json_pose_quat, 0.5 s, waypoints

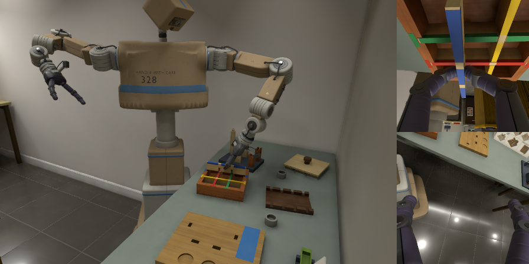R 228 -368 382, 46 58 -67, 89 -33 32, 126, tips 0 -74 146, 0 74 147. L 275 272 89, -23 -42 -88, 92 -38 -5, 2, tips 0 8 145, 0 -11 145. Base. Camera 1258 63 596, -94 8 -33, 8 100 1
{"right": {"position": [0.228, -0.368, 0.382], "rotation": [0.090, -0.713, -0.574, -0.394], "gripper": 0.126, "thumb": [0.000, -0.074, 0.146], "index": [0.000, 0.074, 0.147]}, "left": {"position": [0.275, 0.272, 0.089], "rotation": [0.115, 0.802, 0.544, -0.219], "gripper": 0.002, "thumb": [0.000, 0.008, 0.145], "index": [0.000, -0.011, 0.145]}, "base": [0.000, 0.000, 0.000]}

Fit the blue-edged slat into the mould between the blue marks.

{"left": {"position": [0.273, 0.275, 0.085], "gripper": 0.000, "thumb": [0.000, -0.017, 0.129], "index": [0.000, 0.027, 0.120]}, "base": [0.000, 0.000, -0.001]}
